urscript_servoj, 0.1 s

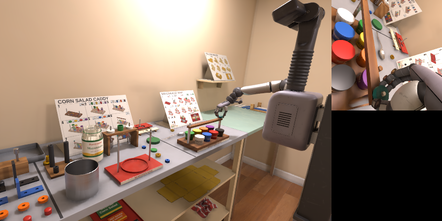R joints 137 68 29 94 -50 -43 -42, 511 -292 1001, 0 0 -100, 73 68 0, 20, tips 13 23 104, 20 56 105, 5 57 104, -8 34 52. Torso joints 812. Base. Camera -135 873 1317, 70 -68 -23, -68 -73 6
servoj([2.3841, 1.1838, 0.5144, 1.6381, -0.8662, -0.7451, -0.7292])
rq_move(191)
set_thumb([0.013, 0.023, 0.104])
set_index([0.020, 0.056, 0.105])
set_middle([0.005, 0.057, 0.104])
set_ring([-0.008, 0.034, 0.052])
set_torso([0.812])
set_base([0.000, 0.000, 0.0000])

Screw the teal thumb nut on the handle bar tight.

servoj([2.4155, 1.1797, 0.4807, 1.6632, -0.9029, -0.7100, -0.6466])
rq_move(237)
set_thumb([0.016, 0.053, 0.091])
set_index([0.018, 0.040, 0.100])
set_middle([0.004, 0.042, 0.099])
set_ring([-0.008, 0.034, 0.051])
set_base([0.000, 0.000, 0.0002])
